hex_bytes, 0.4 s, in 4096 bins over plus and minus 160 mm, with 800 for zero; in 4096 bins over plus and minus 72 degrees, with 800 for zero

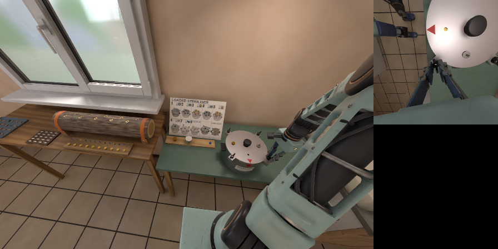R 453 598 344, -1 100 0, -12 0 99, 17. Base. Camera 797, 0 71 70, 100 0 0

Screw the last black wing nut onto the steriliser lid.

7F97FE847800800800F09800800800
